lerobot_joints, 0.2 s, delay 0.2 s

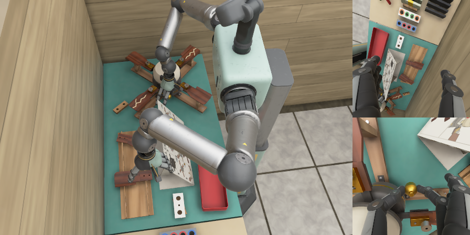R joints 67 59 -108 123 -60 -29 94, 333 -256 130, 2 4 -100, 61 79 4, 20, tips 0 -20 144, 23 78 145, 0 17 146, -23 87 141. L joints 161 61 -147 122 -84 29 -23, 407 381 499, 0 0 -100, 94 35 0, 126, tips 0 76 145, 23 -74 147, 0 -74 147, -23 -74 147. Torso joints 931. Base. Camera 324 859 1565, -2 -56 -83, -100 3 0
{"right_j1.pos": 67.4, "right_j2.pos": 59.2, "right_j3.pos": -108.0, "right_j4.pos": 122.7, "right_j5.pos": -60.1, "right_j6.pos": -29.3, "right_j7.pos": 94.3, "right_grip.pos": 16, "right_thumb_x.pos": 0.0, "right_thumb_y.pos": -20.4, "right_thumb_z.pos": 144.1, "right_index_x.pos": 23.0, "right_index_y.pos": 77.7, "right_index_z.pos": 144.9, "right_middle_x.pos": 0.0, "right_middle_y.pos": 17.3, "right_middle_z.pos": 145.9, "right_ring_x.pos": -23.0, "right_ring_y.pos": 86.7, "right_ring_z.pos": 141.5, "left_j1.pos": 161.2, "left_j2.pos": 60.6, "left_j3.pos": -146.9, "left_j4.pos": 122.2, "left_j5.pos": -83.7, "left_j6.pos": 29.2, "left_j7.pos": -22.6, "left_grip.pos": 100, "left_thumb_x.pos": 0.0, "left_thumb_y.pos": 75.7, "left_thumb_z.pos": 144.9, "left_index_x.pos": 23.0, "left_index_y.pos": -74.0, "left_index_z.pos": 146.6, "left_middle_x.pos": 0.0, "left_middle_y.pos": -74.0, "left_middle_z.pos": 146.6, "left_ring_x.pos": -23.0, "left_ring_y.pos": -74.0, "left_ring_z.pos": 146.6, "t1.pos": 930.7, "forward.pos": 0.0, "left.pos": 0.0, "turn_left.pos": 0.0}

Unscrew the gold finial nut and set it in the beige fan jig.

{"right_j1.pos": 59.3, "right_j2.pos": 54.3, "right_j3.pos": -110.8, "right_j4.pos": 111.2, "right_j5.pos": -47.4, "right_j6.pos": -31.7, "right_j7.pos": 88.4, "right_grip.pos": 4, "right_thumb_x.pos": 0.0, "right_thumb_y.pos": -5.6, "right_thumb_z.pos": 138.4, "right_index_x.pos": 23.0, "right_index_y.pos": 77.5, "right_index_z.pos": 145.0, "right_middle_x.pos": 0.0, "right_middle_y.pos": -4.4, "right_middle_z.pos": 136.8, "right_ring_x.pos": -23.0, "right_ring_y.pos": 86.6, "right_ring_z.pos": 141.5, "left_j1.pos": 161.2, "left_j2.pos": 60.6, "left_j3.pos": -146.9, "left_j4.pos": 122.2, "left_j5.pos": -83.7, "left_j6.pos": 29.2, "left_j7.pos": -22.7, "left_grip.pos": 100, "left_thumb_x.pos": 0.0, "left_thumb_y.pos": 75.7, "left_thumb_z.pos": 144.9, "left_index_x.pos": 23.0, "left_index_y.pos": -74.0, "left_index_z.pos": 146.6, "left_middle_x.pos": 0.0, "left_middle_y.pos": -74.0, "left_middle_z.pos": 146.6, "left_ring_x.pos": -23.0, "left_ring_y.pos": -74.0, "left_ring_z.pos": 146.6, "t1.pos": 930.6, "forward.pos": 0.2, "left.pos": 0.1, "turn_left.pos": 0.0}
